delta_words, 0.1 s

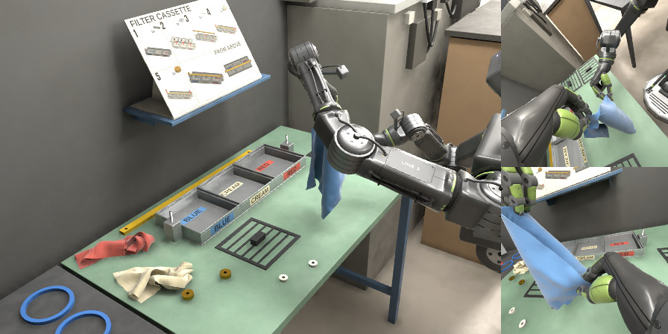R 262 738 1340, -60 60 -54, -70 -6 71, 0, tips 15 40 125, 22 49 125, 6 48 125, -10 43 56, -22 42 51. L 181 575 1301, -6 99 -9, -59 -10 -80, 0, tips 15 -46 121, 23 -56 124, 5 -55 124, -10 -43 56, -22 -42 51. Base. Camera 915, -2 48 88, 100 5 0

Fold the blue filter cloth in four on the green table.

R right 8 up 8 away 16 tipaway 3 ccw 1 tipright 3t504531486i496485493m498486492r500499500l501499501 L left 1 down 2 near 1 tipnear 1 ccw 8 tipright 2t504482491i498512495m500509495r500500501l500500500
